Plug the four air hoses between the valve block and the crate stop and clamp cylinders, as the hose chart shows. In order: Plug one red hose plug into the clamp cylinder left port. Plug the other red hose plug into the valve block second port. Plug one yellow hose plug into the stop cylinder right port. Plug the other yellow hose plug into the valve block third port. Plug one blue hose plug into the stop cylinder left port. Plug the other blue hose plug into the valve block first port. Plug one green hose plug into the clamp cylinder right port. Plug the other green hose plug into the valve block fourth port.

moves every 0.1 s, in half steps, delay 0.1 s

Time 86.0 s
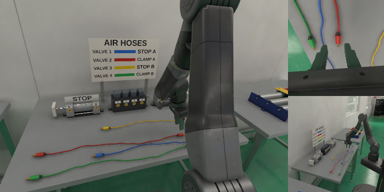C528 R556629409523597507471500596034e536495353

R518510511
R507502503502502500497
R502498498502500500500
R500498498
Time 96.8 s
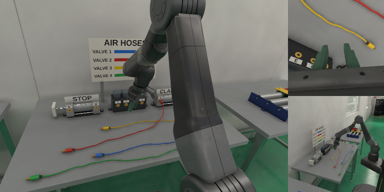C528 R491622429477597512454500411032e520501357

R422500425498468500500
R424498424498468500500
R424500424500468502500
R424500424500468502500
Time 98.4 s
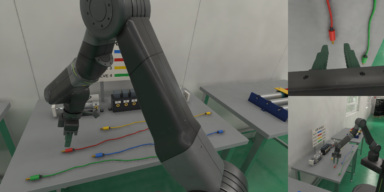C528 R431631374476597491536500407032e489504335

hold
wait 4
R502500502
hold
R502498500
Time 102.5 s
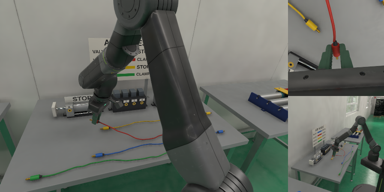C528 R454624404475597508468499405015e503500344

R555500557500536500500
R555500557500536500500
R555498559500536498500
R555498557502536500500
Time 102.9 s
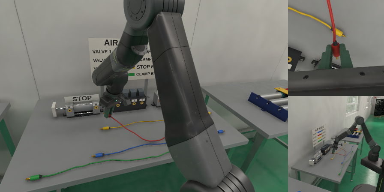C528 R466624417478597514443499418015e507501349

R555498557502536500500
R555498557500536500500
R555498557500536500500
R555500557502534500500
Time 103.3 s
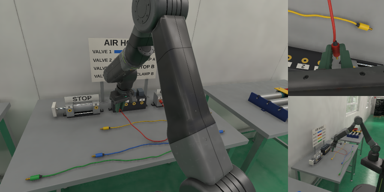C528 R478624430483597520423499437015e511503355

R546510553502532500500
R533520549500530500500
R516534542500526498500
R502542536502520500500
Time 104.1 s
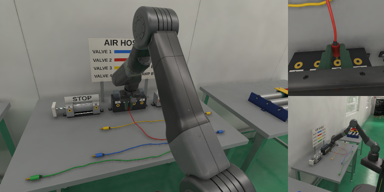C528 R487634449492597524405500468015e509514369

hold
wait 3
R500496498
R499496496
hold
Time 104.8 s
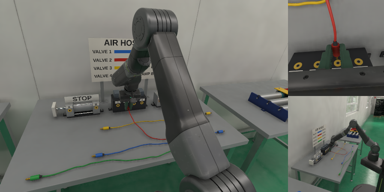C528 R487634450492597524405500468015e509515369

hold
hold
R501498506
R498500513
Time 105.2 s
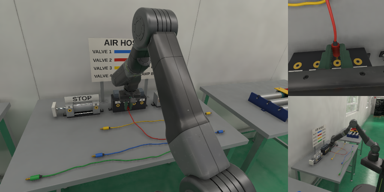C528 R487634450492597524405500468015e509515369

R499500514
R498498513
R498496511
R495498509
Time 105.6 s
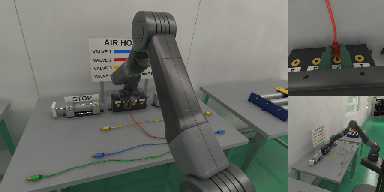C528 R486634453492597524405500468015e509517371

R494498513
R495498519
R494498523502500502500
R494498523
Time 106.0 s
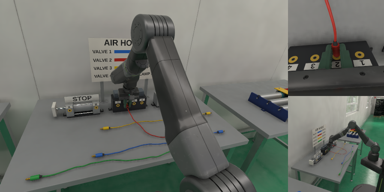C528 R485634456492597523405500468015e508519373

R494498521
hold
R501498506
R502498500
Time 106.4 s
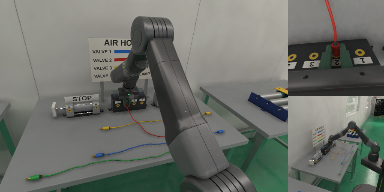C528 R484634457492597523405500468015e508520374

R503498495
R503498493
hold
hold
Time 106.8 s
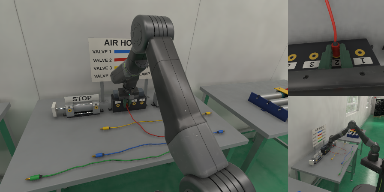C528 R484635457492597525405500468015e508519373

R503498495500500500517
hold
hold
hold
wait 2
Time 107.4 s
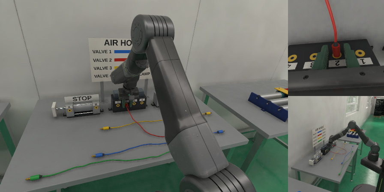C528 R485634457492597525405500468032e508519373

R503486495500496500500
R503466491500492500500
R504450487500486500500
R503444483500480500500
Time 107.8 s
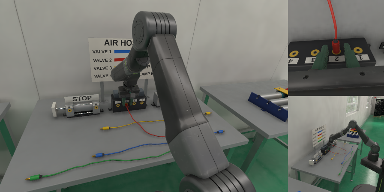C528 R485631456491597525406500465032e509517371

R499452482500474500500
R492472479500470500500
R488488478500468500500
R488496476500466500500
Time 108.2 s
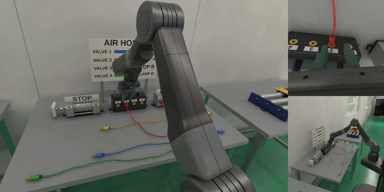C528 R484622452486597522416500445032e512511366

R487498474500464500500
R487500472500462500500
R485502472500464500500
R485500474500464500500
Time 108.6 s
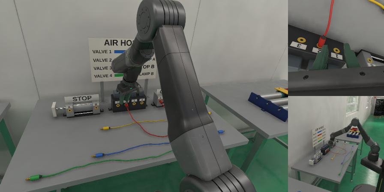C528 R481622447481597518432500427032e512509365

R485500474500464500500
R487500474498464500500
R487500474498464500500
R487500474500464500500
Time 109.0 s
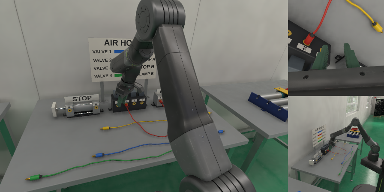C528 R477623441477597511458500409032e512509364

R487500474500464500500
R487498474500464502500
R489500473500464500500
R487502472500464500500
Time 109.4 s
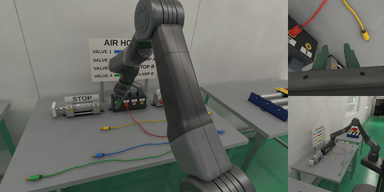C528 R474623436474597504485500401032e511509363

R482506465500464500500
R478512455500464500500
R472518444500464500500
R466526435500468500500
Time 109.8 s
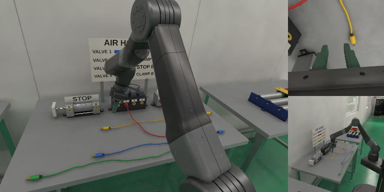C528 R470625429474597498509500400032e509509362

R467528441500474500500
R476522454500482500500
R487512472500490502500
R496504487
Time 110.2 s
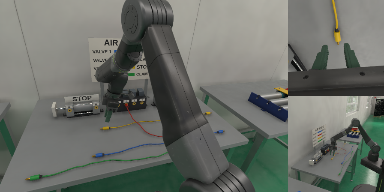C528 R463631417476597493529500404032e504509359

hold
hold
R502514498
R502530498500498500500
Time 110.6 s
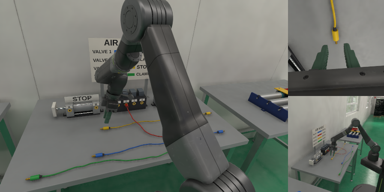C528 R462632416475597492531500405032e503509359

R500542500
R500546500
R502544498
R500532498500500500500
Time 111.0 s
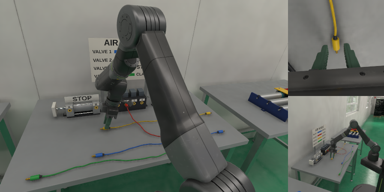C528 R462640416475597492532500405032e500514363

R502516498
R502504498
hold
R502498498500500500468
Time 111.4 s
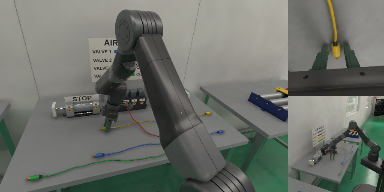C528 R462645415475597492532500405032e499517365

hold
hold
hold
hold
hold
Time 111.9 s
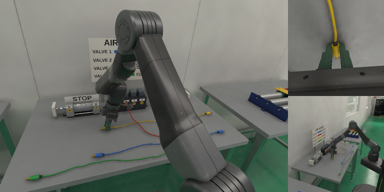C528 R462645416475597491532500405014e499517365

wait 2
R496478503500506500500
R491456506500512500500
R487432508500516500500
R484420511500522500500
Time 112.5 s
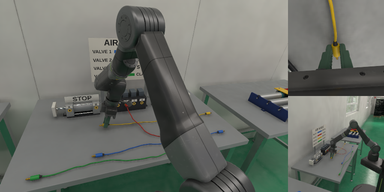C528 R461641416475597493527500404014e500514363

R484426511500528500500
R486444511500532500500
R488468510500532500500
R489486508500534500500
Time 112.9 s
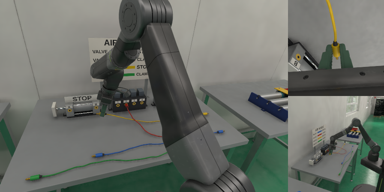C528 R457625420474597499504500400014e502508357

R491496508500536500500
R491498508502536500500
R491498506502536500500
R491498506500536502500
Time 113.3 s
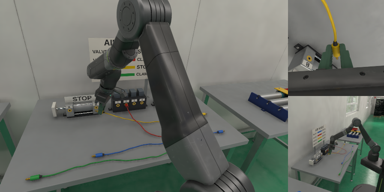C528 R454624422475597506477500403014e501507355

R493498507500534502500
R493498507500534500500
R493498507500536500500
R493498507502536500500
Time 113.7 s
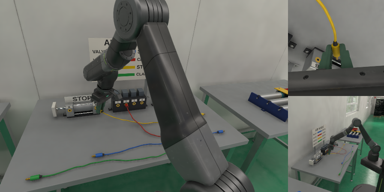C528 R452624424477597512451500413014e500507354

R493498507502536500500
R493498505500536500500
R493498505500536500500
R493498505500536500500
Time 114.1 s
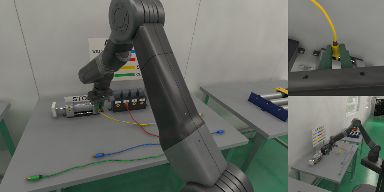C528 R450624426482597518429500429014e497508353

R493498507500534502500
R494500509500534502500
R492510512500534500500
R493522516500530500500
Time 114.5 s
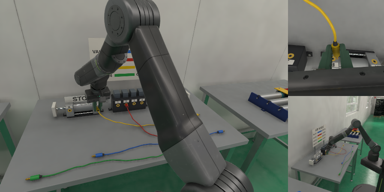C528 R448624428487597523413500451014e495510353

R492534522500524500500
R493542528500518500500
R493534528502512500500
R494520521
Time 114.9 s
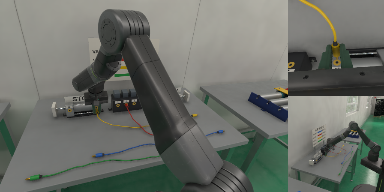C528 R446633434492597524406500466014e490517357

R497506509
hold
hold
hold
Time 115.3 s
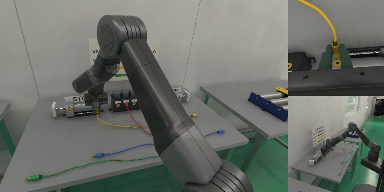C528 R446635436492597525405500468014e488520360

R499498506
R496498513
R496498513
R498498511
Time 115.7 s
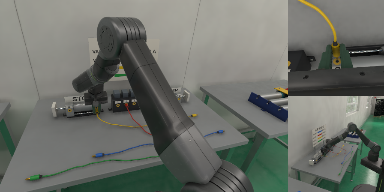C528 R445635438492597525405500467014e488521360

R498498511
R498498511500502500500
R497498515
R495498519
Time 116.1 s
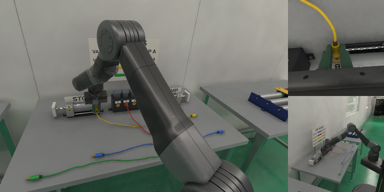C528 R444635440492597525405500468014e488523362

R494498523
R492498524
R494498521
hold
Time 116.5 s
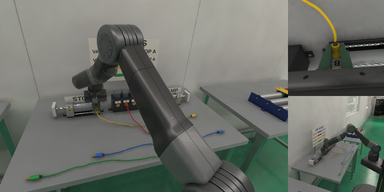C528 R443635443493597523405501468014e487526364

R499498506
R502498500
R503498495
hold
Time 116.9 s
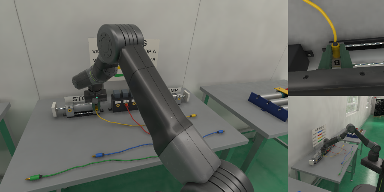C528 R443635443492597524405500468014e487525364

R503496495
hold
hold
R503496495500500500518
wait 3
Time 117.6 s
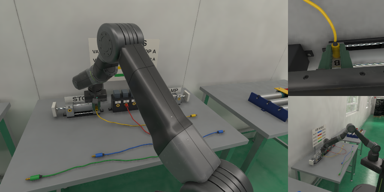C528 R443635443492597525405500468014e487525364

hold
hold
R501488496500502500500
R505468493500508500500
